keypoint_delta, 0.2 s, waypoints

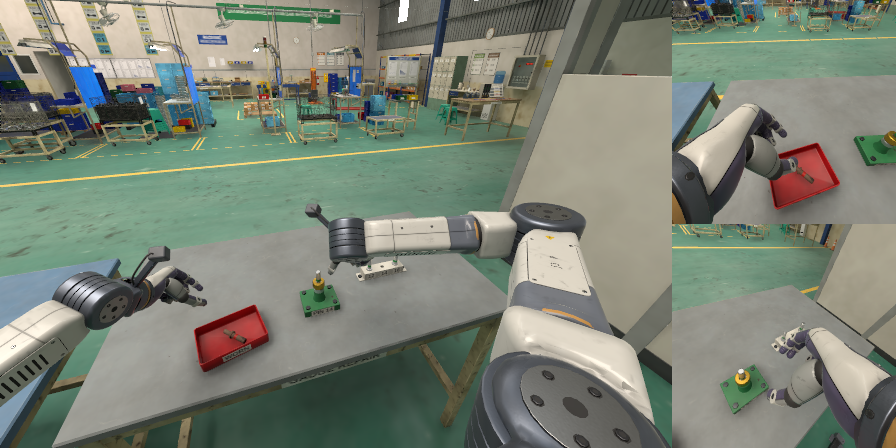R 13 436 529, -32 90 28, 63 -1 78, 61, tips 15 9 125, 24 84 125, 6 85 125, -10 40 66, -22 39 59. L -321 456 437, 48 82 31, 53 1 -85, 22, tips 15 -21 124, 15 -73 126, 6 -43 74, -10 -40 66, -22 -39 60. Base. Camera 644, 0 52 86, 100 0 0

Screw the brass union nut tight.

R520496485486494499482490513t500500500i500500500m500500500r500500500l500500500 L499501501503499497498499504t500500500i500500500m500500500r500500500l500500500 B500500500
